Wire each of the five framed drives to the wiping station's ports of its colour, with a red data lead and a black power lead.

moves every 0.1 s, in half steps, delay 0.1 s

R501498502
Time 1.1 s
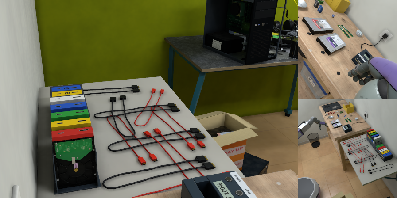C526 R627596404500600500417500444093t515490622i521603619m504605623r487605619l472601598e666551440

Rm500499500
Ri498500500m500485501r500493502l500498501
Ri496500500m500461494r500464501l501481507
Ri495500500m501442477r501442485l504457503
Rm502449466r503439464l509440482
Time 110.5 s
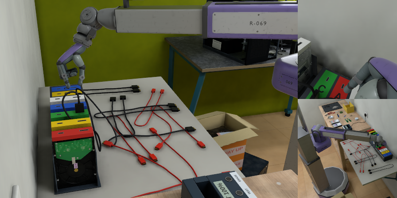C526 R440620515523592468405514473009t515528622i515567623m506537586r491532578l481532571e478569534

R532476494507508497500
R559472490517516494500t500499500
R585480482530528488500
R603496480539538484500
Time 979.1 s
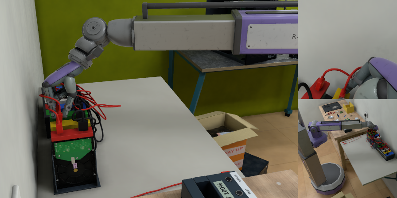C526 R447610442509594466405498470000t516541622i517565623m507533570r492529564l483531556e493564469

hold
hold
Rt504531482i505467487m500500501
Rt506538475i507459481
Rm500499500
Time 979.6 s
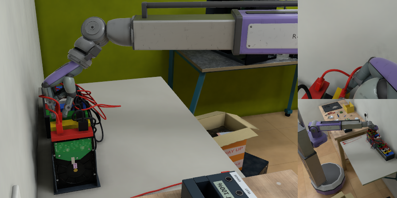C526 R447610442510594466404500472000t516541622i516565623m507533570r492529564l483531556e493563468

hold
R501506502m500500499
R500506500
hold
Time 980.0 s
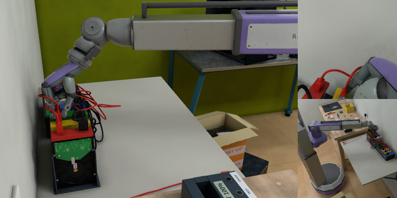C526 R447610442510594466404500472000t516542621i516565623m507532570r492529564l483531556e493563468

R503508501
hold
hold
hold
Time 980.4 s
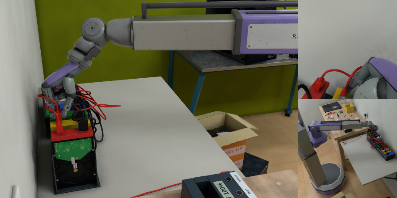C526 R447610442510594466404500472000t517543621i516566623m507533570r492529564l483531556e493563468

R503508501
R504510500
R503512501
R500512500
R498512501
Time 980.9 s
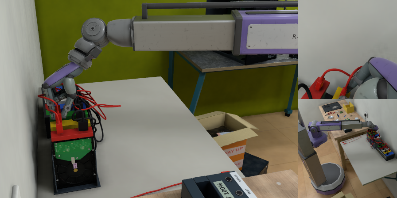C526 R447610442510594466404500472000t517543621i516566623m507533570r492529564l483531556e493564468

R500514500
R504514500
R507514501
hold
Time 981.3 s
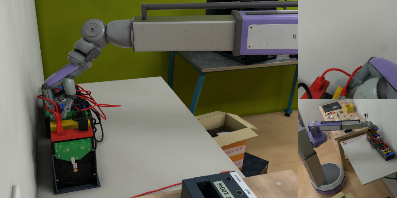C526 R447611442510594466404500472000t517544621i516566623m507533570r492529564l483531556e493564468

R504516500
hold
R502516499
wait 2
R502512499
R502506499
R502502499
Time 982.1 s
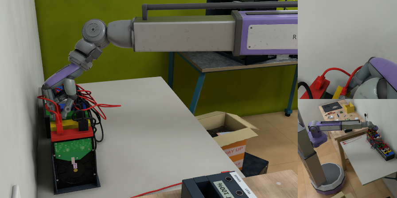C526 R447611442509594466404499472000t517544621i516567623m507533570r492529564l483531556e493564468

R502498499
R502496499
R502496499
hold
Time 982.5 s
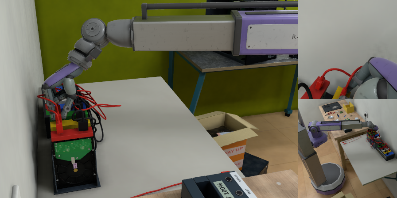C526 R447611442510594467404500472000t516543621i516566623m507533570r492529564l483531556e493564468

hold
R503496501
hold
R504496503
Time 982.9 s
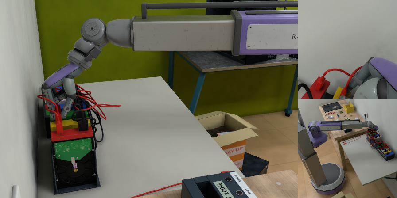C526 R447611442510594467404500472000t516543621i516566623m507533570r492529564l483531556e493563468

hold
R504494503
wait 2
R503496501t504531480i507460483m500500501r500501500l500500502
R500496500t502513492i504476493m500501507r500501505
Rt499490500i500496499m500502512r499502512l500500509
R498498501t499482501i499504500m500503513l500501512
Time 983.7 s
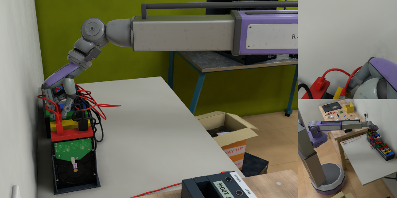C526 R447611442510594467404500472000t516543621i516566623m507533572r492529565l483531557e493563468

R500498500t499482501i498505500r499503510
R500496500t499483501i498506500m500501505l499501506
R500492500t499487500i499504500m499501503r500502505
R498486501r500501503l500501504
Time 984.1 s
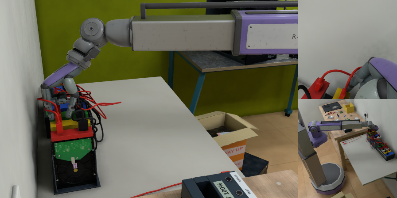C526 R446610442510594467404500472009t515529621i515569623m507536584r491531577l483531568e492563468

R500474504
R499462507r500499500l500501501
R499444512t501498501r500499498
R496432515t501500501r500499497l500500499
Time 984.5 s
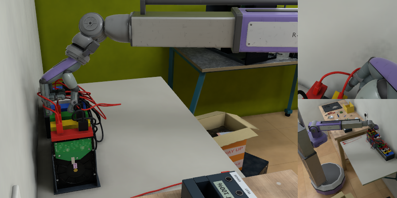C526 R446607442510594467404500472019t514520621i515571623m506536587r491533581l482532572e492560468

R497420517t501501501i500500501
R498422514t501504501
R500448509t500505500i500499500
R500476504
